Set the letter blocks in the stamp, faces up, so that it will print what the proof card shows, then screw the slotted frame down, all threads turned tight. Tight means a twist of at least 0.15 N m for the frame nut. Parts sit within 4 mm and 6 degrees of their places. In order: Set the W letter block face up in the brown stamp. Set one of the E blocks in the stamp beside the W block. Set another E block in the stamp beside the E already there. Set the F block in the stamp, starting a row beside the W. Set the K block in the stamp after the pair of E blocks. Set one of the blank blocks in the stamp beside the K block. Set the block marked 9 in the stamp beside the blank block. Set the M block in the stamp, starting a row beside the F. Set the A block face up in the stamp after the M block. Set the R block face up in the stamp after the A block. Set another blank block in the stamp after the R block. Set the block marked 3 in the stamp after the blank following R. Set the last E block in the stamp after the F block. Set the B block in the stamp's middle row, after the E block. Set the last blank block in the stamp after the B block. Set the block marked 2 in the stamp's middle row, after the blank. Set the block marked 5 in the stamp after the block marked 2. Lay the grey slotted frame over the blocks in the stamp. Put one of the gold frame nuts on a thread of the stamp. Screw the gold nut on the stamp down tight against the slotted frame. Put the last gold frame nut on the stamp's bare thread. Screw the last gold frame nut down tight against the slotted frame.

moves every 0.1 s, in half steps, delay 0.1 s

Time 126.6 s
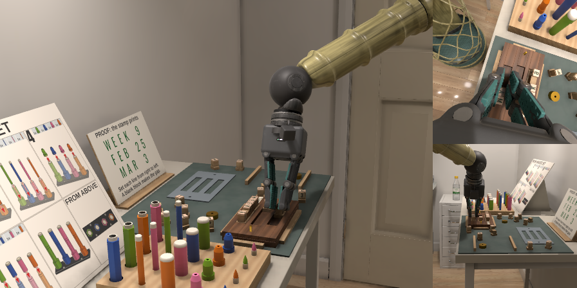C515 R532602495485591461406500535017e646501549

hold
R500476500
R499454502501502498507
R493454512501514498500e513470494
R486468525503532499500e512468492
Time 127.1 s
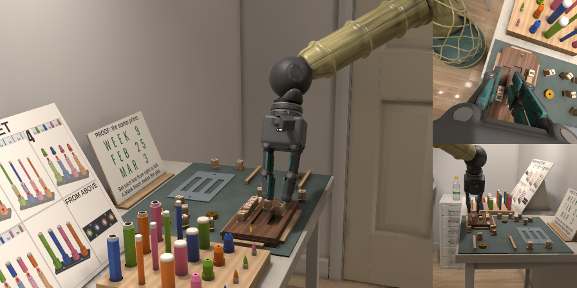C515 R532595495485591461407500537024e647498548

R476484544505552498500e504452484
R471496559507570494500e489434474
R464500570507582492500
R461502579507590492500
R462500586506596490500e433400435
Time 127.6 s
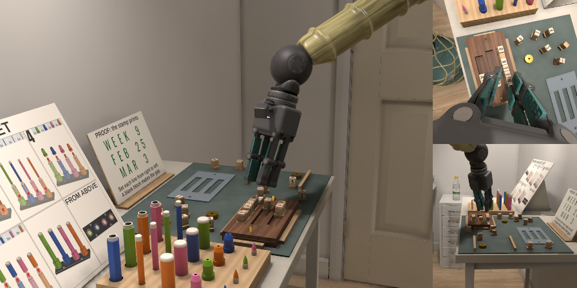C515 R524593510471594480445501584024e646483542

R465500590504598489500
R467502592502598488500
R468502593501598487500e401440423
R471502596500600489500e404462431
R476502596498598489500e408484443
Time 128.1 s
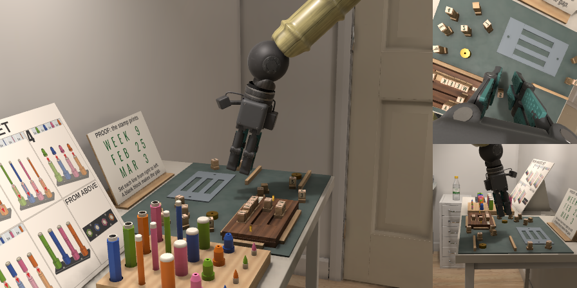C515 R515593535476597507533502594024e624462524

R479502593495598490500e417502455
R481502589493600491500e422518468
R483504588492600493500e431532480
R487504585491598495500e440540490
R490504582491598496500e448548497
